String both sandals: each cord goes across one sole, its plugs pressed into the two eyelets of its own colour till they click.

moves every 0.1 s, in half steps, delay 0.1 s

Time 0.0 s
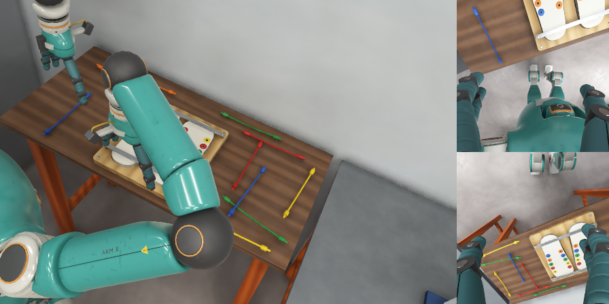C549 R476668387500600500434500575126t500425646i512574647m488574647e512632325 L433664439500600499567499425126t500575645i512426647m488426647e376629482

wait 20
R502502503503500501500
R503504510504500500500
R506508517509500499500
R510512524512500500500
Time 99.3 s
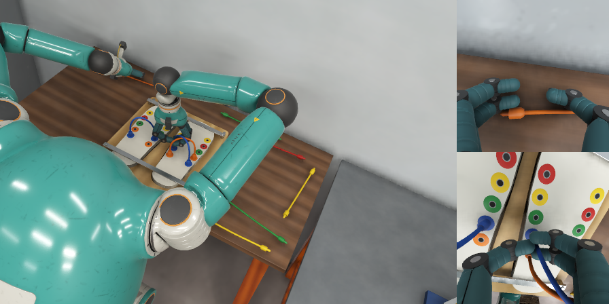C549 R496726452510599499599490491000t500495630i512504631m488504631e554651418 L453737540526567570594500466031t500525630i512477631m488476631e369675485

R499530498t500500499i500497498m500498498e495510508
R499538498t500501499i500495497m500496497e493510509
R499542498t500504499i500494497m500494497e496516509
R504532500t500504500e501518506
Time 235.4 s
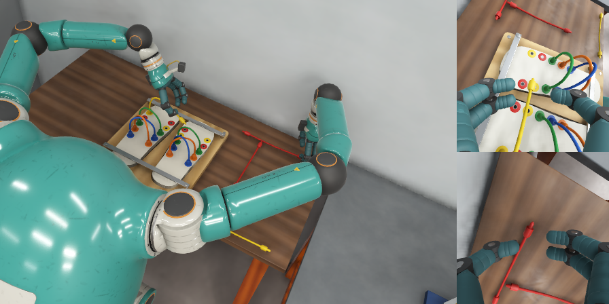C549 R598730457500600500503500400032t500475630i512524631m488524631e581664385 L500712472554578468477477405042t500530630i512471631m488471631e394679491

hold
hold
hold
L504512495501500502500t500493500i500505500m500505500
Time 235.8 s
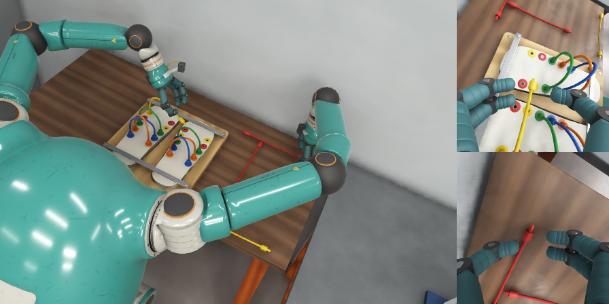C549 R598732458500600500503500400032t500475630i512524631m488524631e581665385 L499712472554578468477477405042t500530630i512471631m488471631e394679491

L507524491
L507530489501502502500i500505500m500505500
L507530489501502502500i500505500m500505500
L507526489t500499500i500505500m500505500
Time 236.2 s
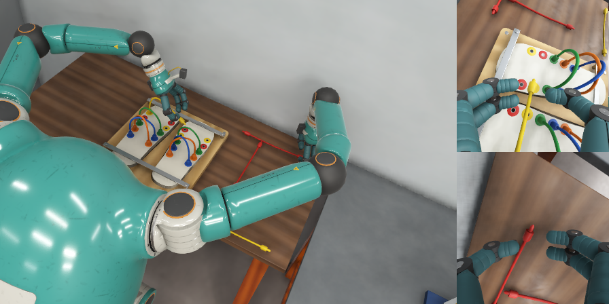C549 R598732458500600500503500400032t500475630i512524631m488524631e581665385 L501717470553579468477477405030t500524630i512476631m488476631e395681491

L508524490t500498500i500505500m500505500
L506518494t500498500i500505500m500505500
L504512495t500497500i500505500m500505500
L502506499t500496500i500505500m500505500
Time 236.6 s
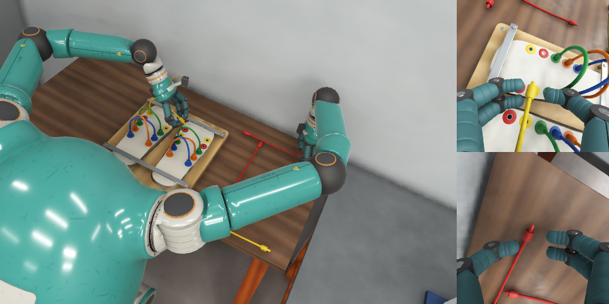C549 R598732458500600500503500400032t500475630i512524631m488524631e581665385 L502721469553579468477477405022t500522630i512482631m488482631e397683491

Lt500496500i500505500m500505500
L500500500t500496500i500506500m500506500
Lt500496500i500506500m500506500
Lt500496500i500506500m500506500
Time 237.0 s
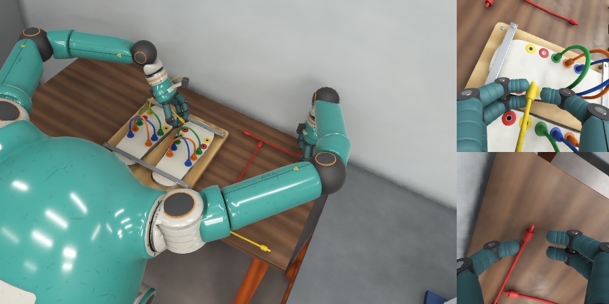C549 R598732458500600500503500400032t500475630i512524631m488524631e581665385 L502722468553579468477477405011t500517630i512488631m488488631e397684491

Lt500495499i500506499m500506499
Lt500495499i500505499m500505499
Lt500498498i500502498m500501499
Lt500496497i500504497m500502498
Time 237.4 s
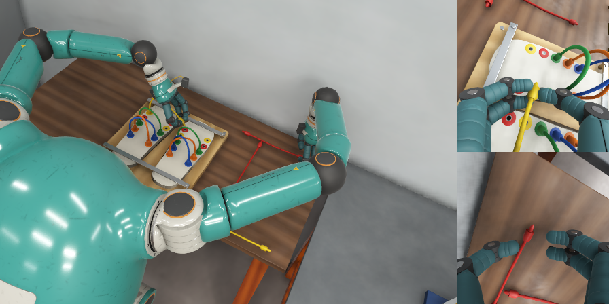C549 R598732458500600500503500400032t500475630i512524631m488524631e581665385 L502722468553579468477477405004t500514630i512492632m488493631e397684491

Lt500494495i500506495m500504496
L499498503500498504500t500494496m500504497
L496492509505492520500t500493497i500508496m500505498
L490486515510484536500m500504499
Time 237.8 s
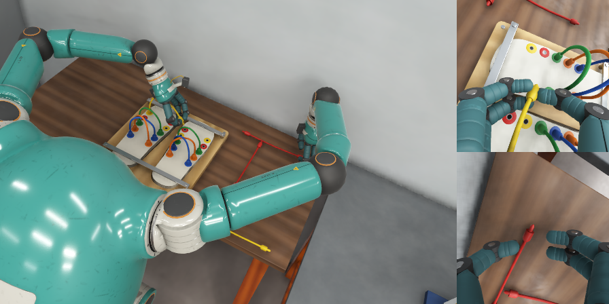C549 R598732458500600500503500400032t500475630i512524631m488524631e581665385 L502722469550581469479477405002t500513628i512492631m488494629e398683491

L487480522516476549500
L485478525520472556500i500509495e575420490
L483480522523470558500e579426483
L478490513526468554500
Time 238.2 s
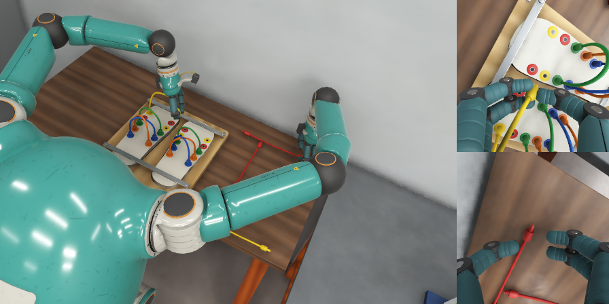C549 R598732458500600500503500400032t500475630i512524631m488524631e581665385 L498718474521597486504485401001t500512629i512492631m488496630e410670491

L470516497527470549500
L466536483526474543500
L475540478518482529500i500510494m500503499
L484536482508492514500
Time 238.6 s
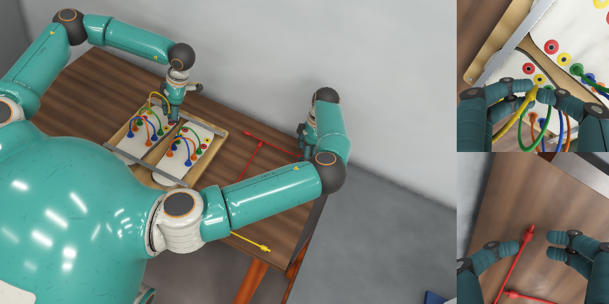C549 R598732458500600500503500400032t500475630i512524631m488524631e581665385 L491722473487599505526508404001t500512629i512492631m488496630e425662487

L492522491503498505500t500494497i500508496m500504498
hold
hold
hold
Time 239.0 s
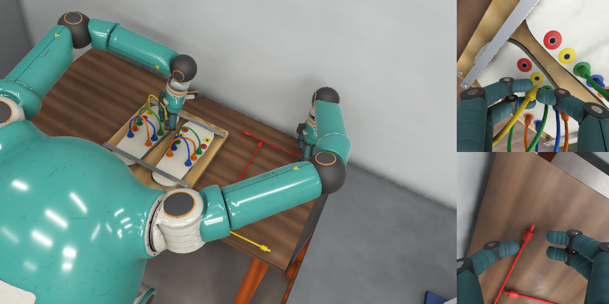C549 R598732458500600500503500400032t500475630i512524631m488524631e581665385 L490726471483598507528512405000t500512629i512492632m488497630e428663486

L503512498521502499500
L502526496538504501500
L500524496529502501500
L496516498
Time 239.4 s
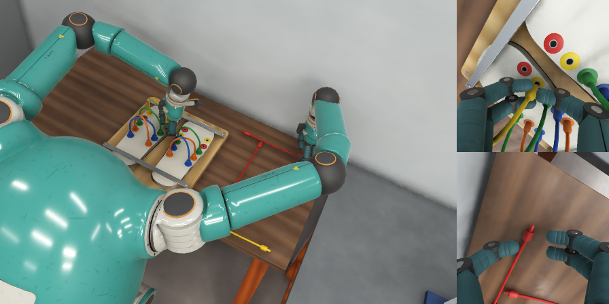C549 R598732458500600500503500400032t500475630i512524631m488524631e581665385 L490729471483596524526528408000t500511629i512492632m488497629e431662484

R498500501 L496512500
L497512499
L501512497
L501514497
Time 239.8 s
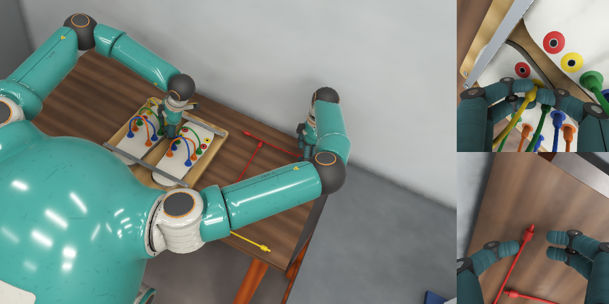C549 R598732458500600500503500400032t500475630i512524631m488524631e581665385 L490731471483595526527530408000t500511628i512492631m488497629e432663484

hold
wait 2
Lm500502499
Lt500499500i500502498m500497500
Lt500503501i500496499m500491501
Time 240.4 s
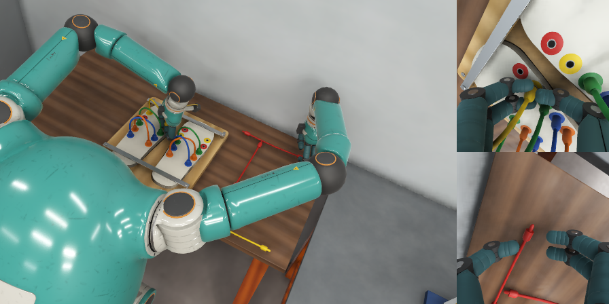C549 R598732458500600500503500400032t500475630i512524631m488524631e581665385 L490732471483595526527530408000t500510627i512492631m488497629e432664484

L500508500t500504502i500495500m500490502
Lt500504502i500495500m500490502
R500500500 Lt500504503m500491503
Lt500505503i500497500
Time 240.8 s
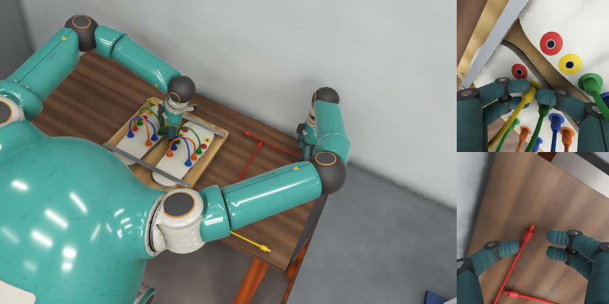C549 R598732458500600500503500400032t500475630i512524631m488524631e581665385 L490733470483595526526530408007t500511627i512487631m488488630e432664484

Lt500506504i500499500m500496501
L500500500497500499500i500501500m500498500
L500494500492500495500t500506504m500499500
L500482500477500486500m500502499
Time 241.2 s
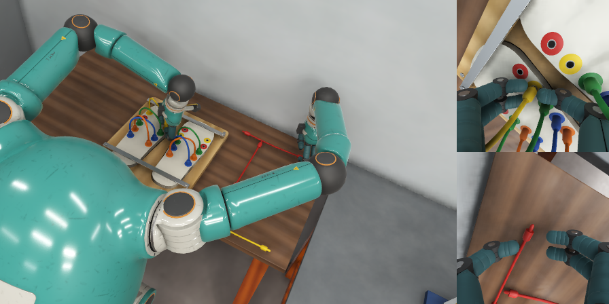C549 R598732458500600500503500400032t500475630i512524631m488524631e581665385 L490732471483596524527528408012t500514629i512486631m488483631e432664484

L502470499458500474500t500503502m500503499
L501470502461500474500t500499499m500503499e429504522
L501484502480500486500t500497498e460500510
hold
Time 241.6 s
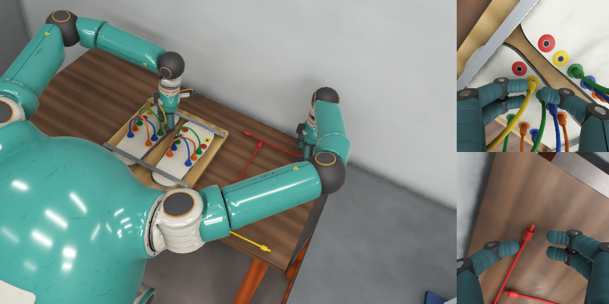C549 R598732458500600500503500400032t500475630i512524631m488524631e581665385 L490727470499600501529501404014t500517631i512487631m488485631e420665488

Lm500501500
L501502502500500500500
R502508503t500507500i500495500m500495500 L498500504505500501500t500496500i500505500m500505500
R510524508500502500500 L498498504516500504500t500495500
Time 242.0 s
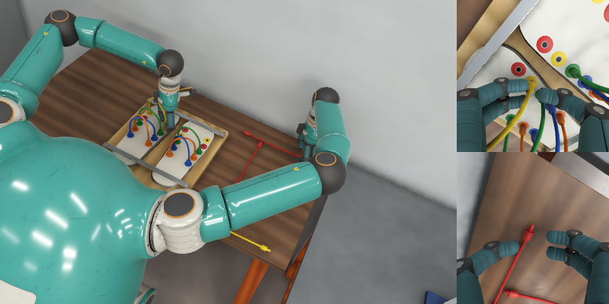C549 R598732458500600500503500400032t500475630i512524631m488524631e581665385 L491727470500600500529500404011t500515629i512487631m488487630e419665489

R511532507500504500500i500495500m500495500 L499498503519500505500i500505500m500505500
R507528503i500495500m500495500 Lt500496500i500505500m500505500
R501518502500500500500t500502500i500495500m500495500 Lt500496500i500505500m500505500
R498508501i500495500m500495500 Lt500496500i500505500m500505500
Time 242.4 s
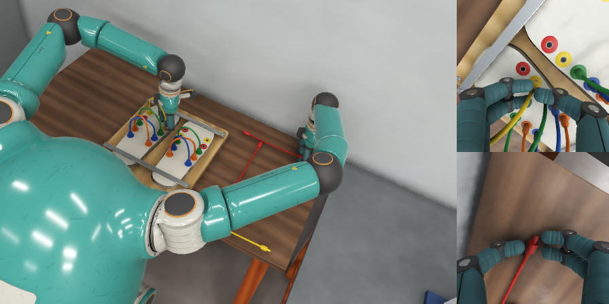C549 R600738459500600500501500400019t500481630i512518631m488518631e581668387 L490726471497599510529510405000t500509630i512493631m488492631e421663488

Rt500503500i500495500m500495500 L500504500t500496500i500505500m500505500
Rt500503500i500495500m500495500 L500512500t500496500i500505500m500505500
Rt500504500i500495500m500495500 L501520497t500496500
Rt500501500i500498500m500495500 L503526493t500496500m500503499
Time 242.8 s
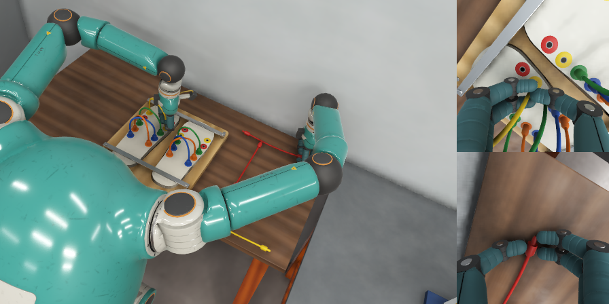C549 R600739459500600500502500400011t500484630i512512631m488512631e581668388 L491727471498599510529510405000t500504629i512497632m488497631e421663488

Rt500499500i500501500m500495500 L503534493
Rt500501499i500499499m500499499 L501542495499500503500t500502501i500503499
Rt500504497i500497498m500499498 L499538498t500500499i500504498m500504498
Rt500507496i500495497m500497497 L498534501t500498500i500506497m500505498
